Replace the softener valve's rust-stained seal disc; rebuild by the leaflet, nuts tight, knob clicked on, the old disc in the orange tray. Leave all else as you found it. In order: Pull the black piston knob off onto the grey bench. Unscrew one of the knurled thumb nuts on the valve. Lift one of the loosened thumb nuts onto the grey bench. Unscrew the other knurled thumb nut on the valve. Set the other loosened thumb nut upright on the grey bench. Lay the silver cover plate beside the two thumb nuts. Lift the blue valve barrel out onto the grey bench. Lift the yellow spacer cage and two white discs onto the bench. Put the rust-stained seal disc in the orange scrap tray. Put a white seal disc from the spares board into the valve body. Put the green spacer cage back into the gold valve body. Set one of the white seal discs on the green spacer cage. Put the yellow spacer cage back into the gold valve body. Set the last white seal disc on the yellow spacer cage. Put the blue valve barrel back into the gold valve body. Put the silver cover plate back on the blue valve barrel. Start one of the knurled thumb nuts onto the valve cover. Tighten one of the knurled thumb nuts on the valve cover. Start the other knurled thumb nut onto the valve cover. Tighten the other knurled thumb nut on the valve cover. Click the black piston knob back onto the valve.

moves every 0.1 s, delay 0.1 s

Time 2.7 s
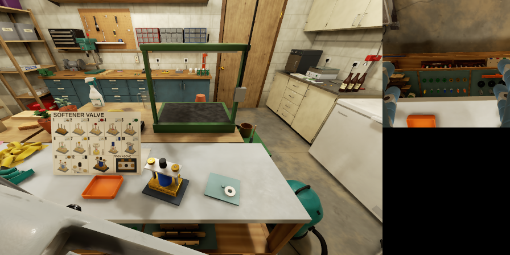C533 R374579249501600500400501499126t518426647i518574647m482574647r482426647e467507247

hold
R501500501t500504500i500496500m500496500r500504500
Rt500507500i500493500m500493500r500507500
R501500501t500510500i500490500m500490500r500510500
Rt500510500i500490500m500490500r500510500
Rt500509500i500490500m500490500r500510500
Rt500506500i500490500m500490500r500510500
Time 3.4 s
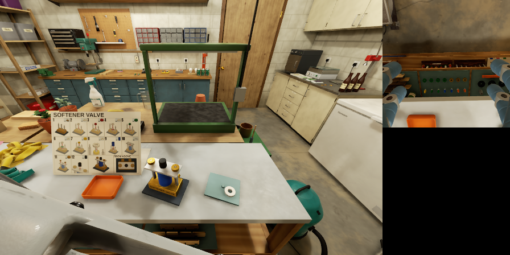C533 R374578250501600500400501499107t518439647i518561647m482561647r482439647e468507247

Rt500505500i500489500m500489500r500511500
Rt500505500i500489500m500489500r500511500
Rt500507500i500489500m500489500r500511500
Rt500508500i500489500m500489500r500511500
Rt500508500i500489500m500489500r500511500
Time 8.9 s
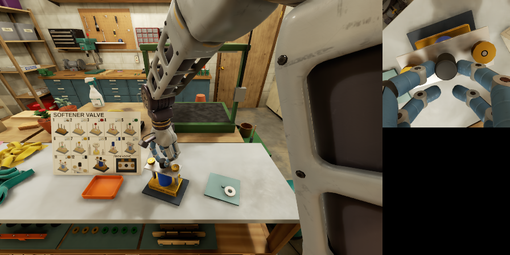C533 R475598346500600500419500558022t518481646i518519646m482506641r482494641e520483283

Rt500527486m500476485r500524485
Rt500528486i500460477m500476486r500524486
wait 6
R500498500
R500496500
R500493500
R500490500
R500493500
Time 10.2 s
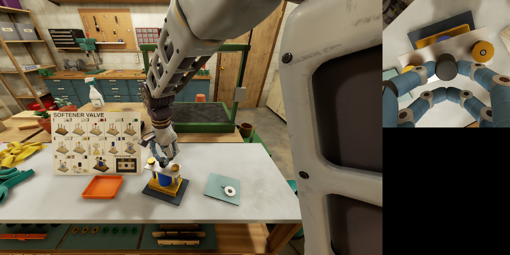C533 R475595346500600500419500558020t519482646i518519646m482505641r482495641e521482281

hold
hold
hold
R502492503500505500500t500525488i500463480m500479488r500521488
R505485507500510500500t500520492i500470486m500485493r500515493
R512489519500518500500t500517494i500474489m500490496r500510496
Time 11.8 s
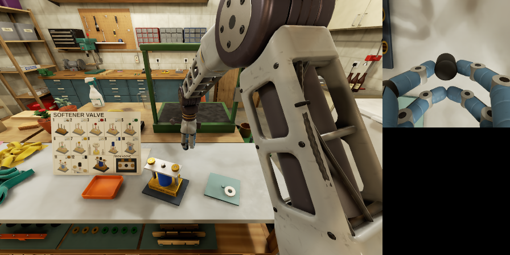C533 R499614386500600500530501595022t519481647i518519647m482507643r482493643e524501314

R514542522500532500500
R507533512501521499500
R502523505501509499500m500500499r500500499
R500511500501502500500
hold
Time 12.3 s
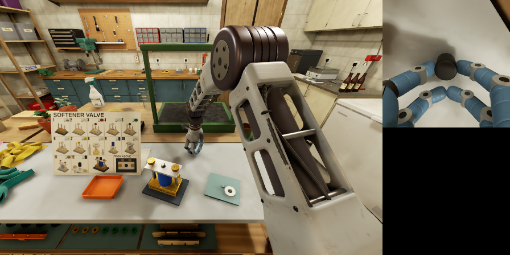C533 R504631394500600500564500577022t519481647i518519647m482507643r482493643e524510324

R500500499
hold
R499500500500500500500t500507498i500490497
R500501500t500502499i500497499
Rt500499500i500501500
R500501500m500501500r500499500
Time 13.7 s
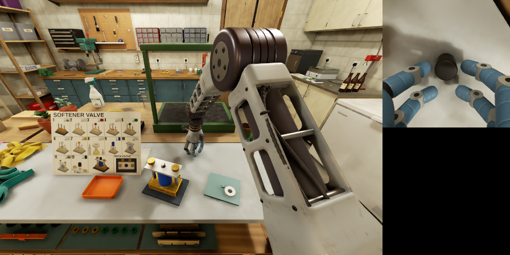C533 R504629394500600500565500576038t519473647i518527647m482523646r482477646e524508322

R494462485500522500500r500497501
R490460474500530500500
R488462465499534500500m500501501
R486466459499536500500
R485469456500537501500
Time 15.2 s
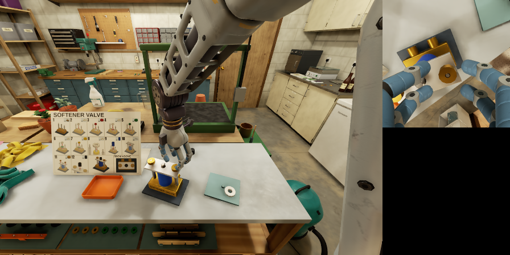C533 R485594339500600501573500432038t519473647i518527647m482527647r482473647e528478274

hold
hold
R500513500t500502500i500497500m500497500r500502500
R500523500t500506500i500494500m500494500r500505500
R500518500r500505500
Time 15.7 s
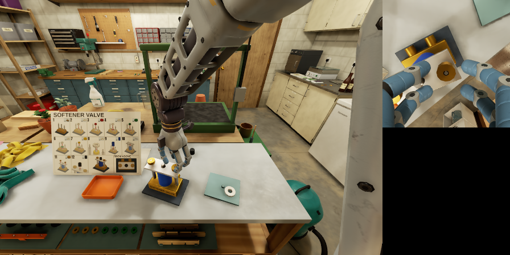C533 R485598338500600500573500431036t519474647i518526647m482526647r482474647e526479276

R500505500t500506500i500494500m500494500r500505500
Rt500506500i500494500m500494500r500505500
Rt500506500i500494500m500494500r500505500
Rt500506500i500494500m500494500r500505500
Rt500506500i500494500m500494500r500505500
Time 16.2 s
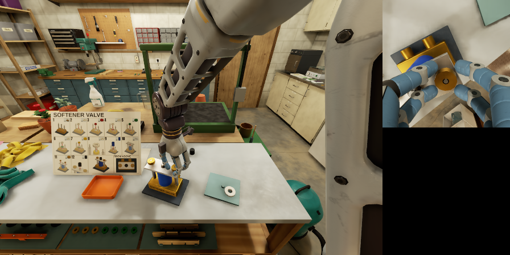C533 R485600339500600500573500431017t519484647i518517647m482517647r482482647e525479277

Rt500506500i500494500m500494500r500505500
Rt500506500i500494500m500494500r500505500
Rt500501500i500494500m500494500r500505500
R500500500500498500500i500494499m500499499r500506500
R500500500500494500500i500498499m500499499r500506500
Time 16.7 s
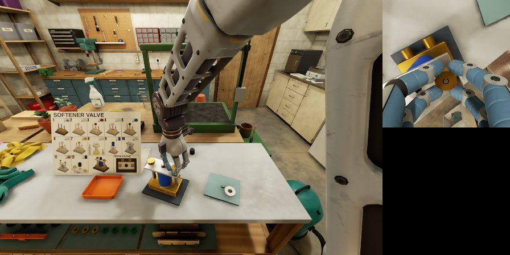C533 R485600339500600500573500432005t519489648i518510648m482511648r482488647e525479277

R499501500500488500500t500506498i500494497m500493497r500505498
R499501500500478500500t500510496i500489495m500487495r500509495
R500500500500467500500t500512495i500484493m500483493r500513493
R500500500500455500500t499509496m500485494
R500499500500447500500m500488495
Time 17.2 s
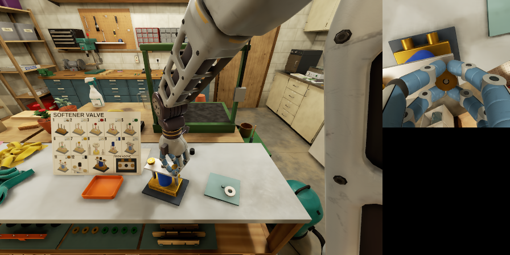C533 R485601338500600500594500465000t519494646i518507646m482505646r482492645e525479277

R499499500500443500500t499507497m500489495
R499499500500442500500
R500499500501442500500
R500499500501442500500
R499499500500442500500
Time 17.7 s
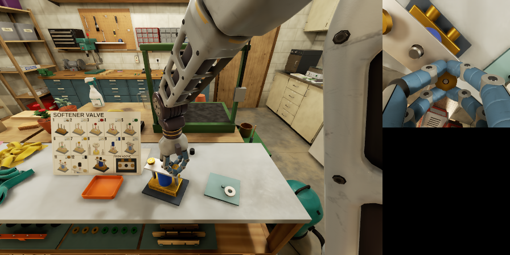C533 R485600339500600500578500562000t520494646i518507646m482505646r482492645e525479277

R499499500500442499500
R500499500500442500500
R500499499500442500500
R500499499500442500500
R500499499500442500500
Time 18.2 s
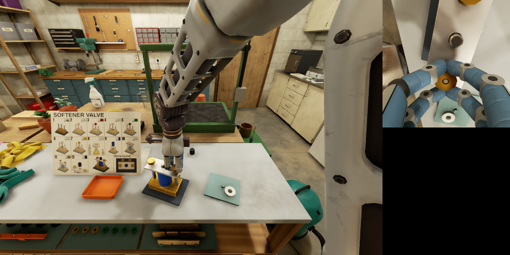C533 R485600339500600500485500599000t520495646i518507646m482505646r482492645e525479277

R500499499500442500500
R500499499500442499500
R500499499501442499500
R500499499500442500500
R501499499500442500500
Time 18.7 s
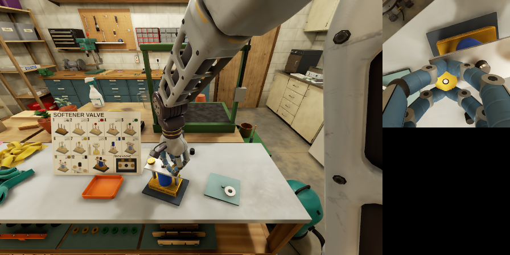C533 R485600339500600500407500536000t520495646i518507646m482505646r482492645e525479277

R501500500500443499500
R501499500501442499500
R500499500500442500500
R500500500500442500500
R501500500501442500500
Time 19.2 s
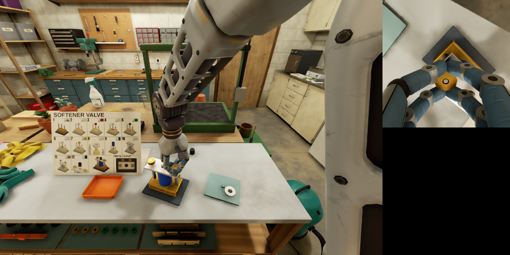C533 R484600339500600499422499438000t520495646i518507646m482505646r482492645e525479277

R501499500501442500500
R501499500501442499500
R500500500500442499500
R500500500500446500500
R500499501500466500500
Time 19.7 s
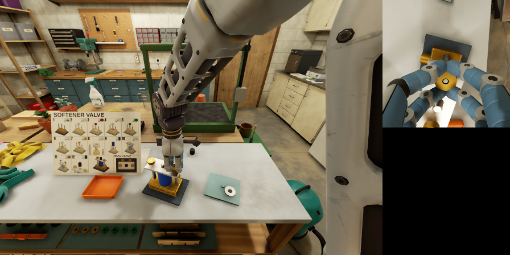C533 R485600338500600500515499401000t520495646i518507646m482505646r482492645e525479277

R500499501501487500500
hold
hold
R500500501500504500500t499506497i500488495m500490495r500509496
R500500501500510500500t499499499i500497498m500499498r500502499
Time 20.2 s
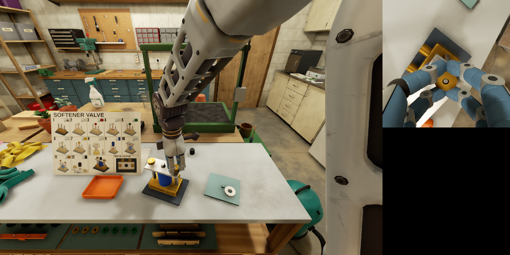C533 R485600338500600500535500406000t520495646i518507646m482505646r482492645e525479277

R500499501500522500500t499491501i500507500m500509500r500493501
R500500500500534500500t499489501i500511501m500511501r500490502
R500500500500546501500t499489501i500511501m500512501r500489502
R500500500500554501500t500495500i500509500r500491501
R500500500499557500500t500499500i500503500m500503500r500497500
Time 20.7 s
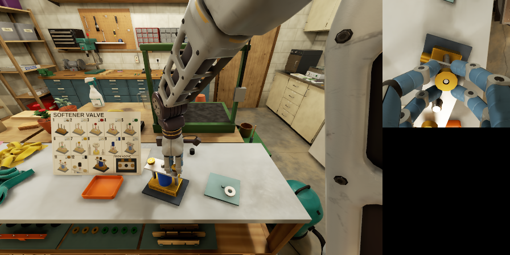C533 R485600339500600500479500402018t518482647i518517647m482517647r482483647e526479277

R500500500499558500500r500500499
R500500500500558500500i500499500m500499500r500502500
R500500500500558500500
R500500500500558501500i500499500m500499500
R500500500500558501500
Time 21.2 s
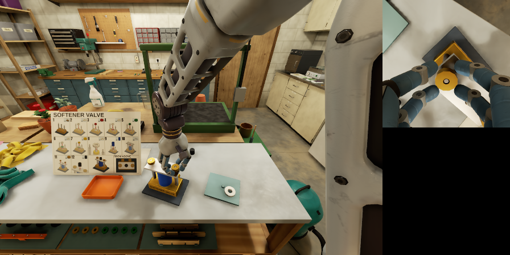C533 R485600339500600500405500470020t519482647i518518647m482518647r482482647e525479277

R500500500500558500500
R500500500499558500500
R500500500499558501500
R500500500500559501500
R500500500500559500500
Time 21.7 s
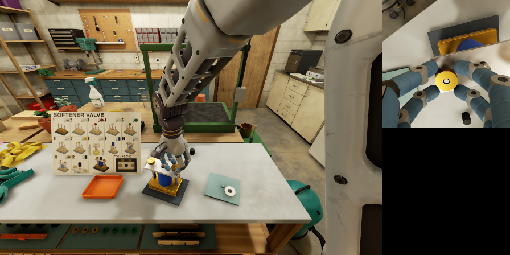C533 R485600339500600500426500568019t519482647i518518647m482517647r482483647e525479277

R500500500500558500500
R500500500500558500500
R500500500500558501500
R500500500500558501500
R500500500499558500500
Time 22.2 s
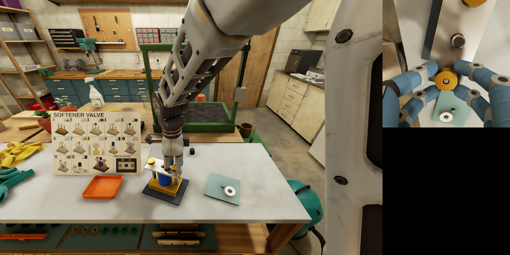C533 R485600339500600500523500597019t519483647i518518647m482517647r482483647e526479277

R500500500499558500500
R500500500500558500500
R500500500500558500500
R500500500500558500500
R500500500500558500500
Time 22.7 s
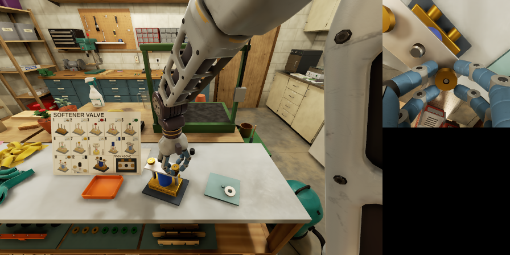C533 R485600339500600500596500528019t519483647i518518647m482517647r482483647e525479277

R500500500500558501500
R500500500500558501500
R500500500500555500500
R500500500500535500500
R500500500500513500500
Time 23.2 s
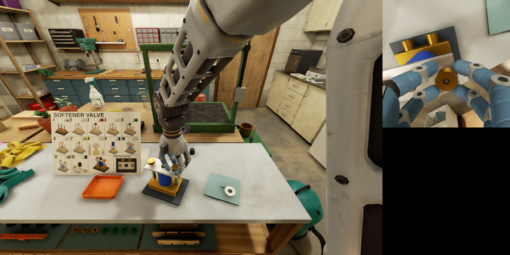C533 R485600339500600500576500434019t519483647i518518647m482517647r482483647e526479277

hold
hold
Rt500502500i500498500m500498500r500502500
R500500500500498500500t500505500i500495500m500495500r500506500
R500500500500493500500t500505500i500495500m500495500
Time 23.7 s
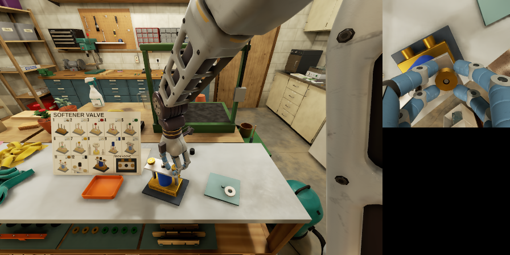C533 R485600339500600500573500432015t519485647i518516647m482516647r482485647e526479277

R500500500500488500500t500505500i500495500m500495500r500505500
R500500500500478500500t500502499i500496499m500497499r500504499
R500500500500467500500t500506498i500491497m500491497r500510496
R500500500500455499500t500510496i500485494m500486494r500515493
R500500500500447499500i500487494
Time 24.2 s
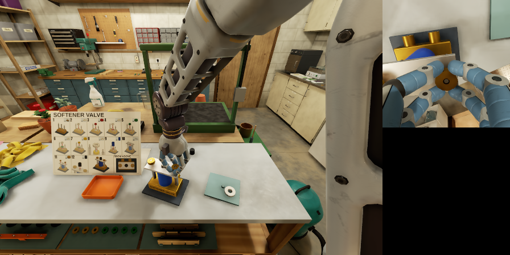C533 R485600339500600500597500474000t519492645i518508645m482508645r482492645e525479277

R500500500500443500500t500507497i500488495m500488495r500513495
R500499500500442500500i500489495m500490495r500511495
R500499500501442500500t499504498i500491496m500492497r500509496
R500499500501442500500t499503499i500494497m500495498r500507497
R500499500500442500500t499502500i500495498m500496499r500505498
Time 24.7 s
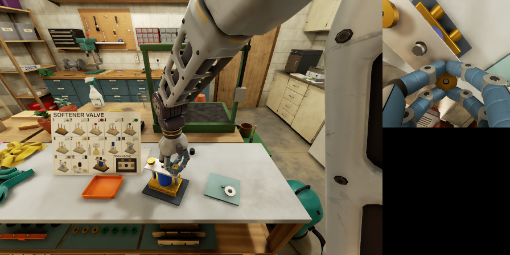C533 R485600339500600500571500570000t519493645i518507645m482507645r482493645e525479277

R500500500500442500500t500501500i500496499m500497499r500504499
R500500500500442500500i500497499m500498499r500503499
R500500500500442500500t499500500i500498500m500499500r500502500
R500500500500442499500t499499500r500501499
R500500500501442499500i500499499m500500501
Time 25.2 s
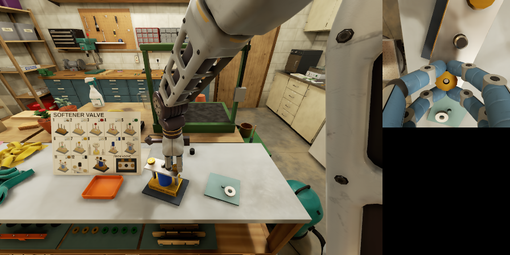C533 R485600339500600500475500597000t519493646i518508646m482507646r482492646e525479277

R500500500500442500500i500499499r500501499
R500500500500442500500
R500500500500442500500t500499501i500499500m500501500r500501500
R500500500500442500500
R500500500500442499500r500501500
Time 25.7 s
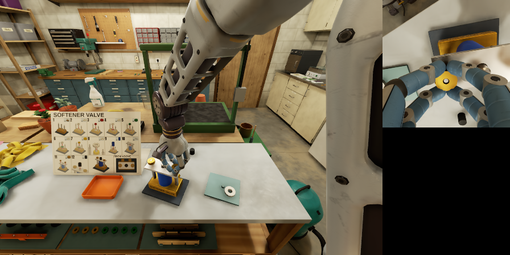C533 R485600339500600500403500526000t519492646i518509646m482508646r482491646e526479277

R500500500501442499500
R500501500501442500500i500499500r500500501
R500501500500443500500r500501500
R500500500500443500500r500500499
R500500500500442499500r500500499
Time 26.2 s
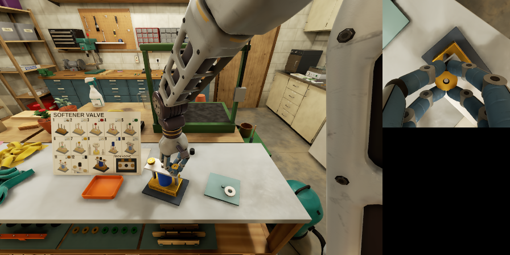C533 R485600339500600500429500430001t519492646i518509646m482508646r482491646e526479277

R500501500500442499500
R500501500500442500500
R500500500500442500500
R500500500501446500500
R500501500501465500500
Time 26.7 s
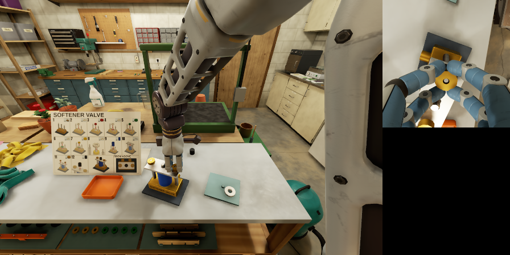C533 R485600339500600500523500403001t519492646i518509646m482508646r482491646e525479277

hold
R500500500500498500500
hold
Rt499499500i500500499
R500501500500504500500t499497500i500502500m500503501r500498501
R500501500500510500500t499494500i500506500m500507501r500495501
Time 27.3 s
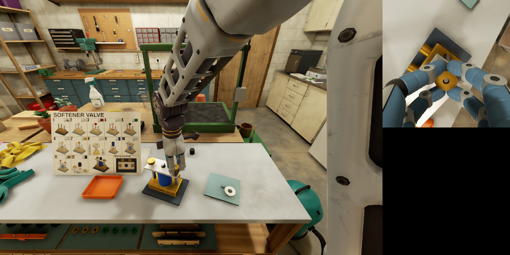C533 R485600339500600500534500406001t519492646i518509646m482508646r482491646e526479277

R500500500500521500500t500492501i500508501m500509501r500492501
R500500500500533500500t500493500i500507500m500508500r500493500
R500500500500545500500t500496500i500504500m500505500
R500500500499553501500m500502500
R500500500499557501500
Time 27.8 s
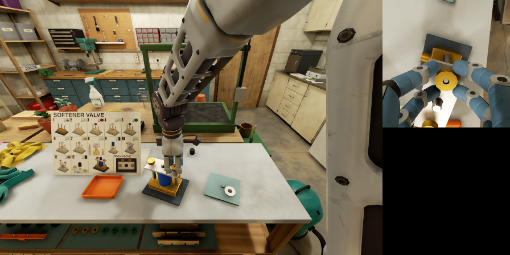C533 R485600339500600500479500402018t518483646i518517646m482517646r482483646e526479277

R500500500500558500500
R500500500500558500500
R500500500500558500500
R500500500500558501500
R500500500500558501500
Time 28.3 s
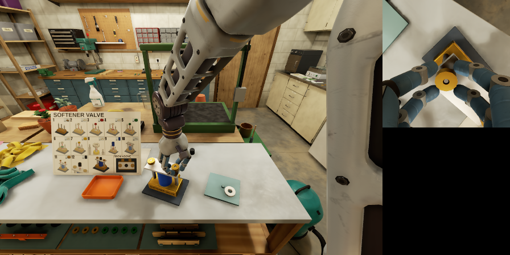C533 R485600339500600500405500470019t518483646i518517646m482517646r482482646e526479277

R500500500499559501500
R500500500499558500500
R500500500499558500500
R500500500500558500500
R500500500500558500500
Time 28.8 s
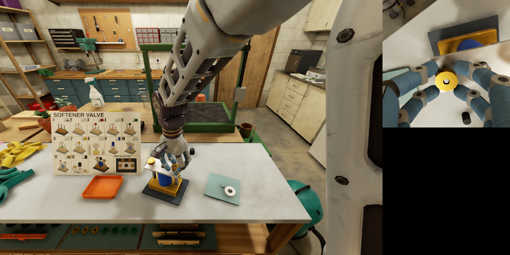C533 R485600339500600500427500568019t518483646i518517646m482517646r482482646e525479277

R500500500500558501500
R500500500500558501500
R500500500500558500500
R500500500499558500500
R500500500500558501500
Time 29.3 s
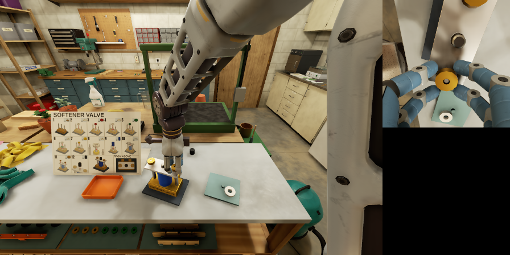C533 R485600339500600500522500597019t518483646i518517646m482517646r482482646e525479277

R500500500500559500500
R500500500500558500500
R500500500500558500500
R500500500500558501500
R500500500500558501500
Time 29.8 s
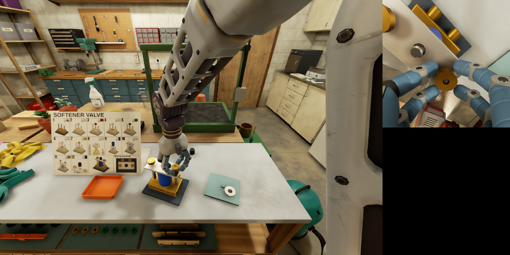C533 R485600339500600500596500528019t518483646i518517646m482517646r482482646e526479277

R500500500499558500500
R500500500499558500500
R500500500500555500500
R500500500500535500500
R500500500500513500500
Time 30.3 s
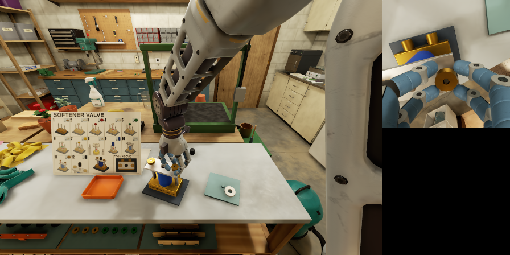C533 R485600339500600500576500434019t518483646i518517646m482517646r482482646e525479277

R500500500500502500500
hold
Rt500501500i500499500m500499500r500501500
R500500500500499500500t500505500i500496500m500495500r500505500
R500500500500497500500
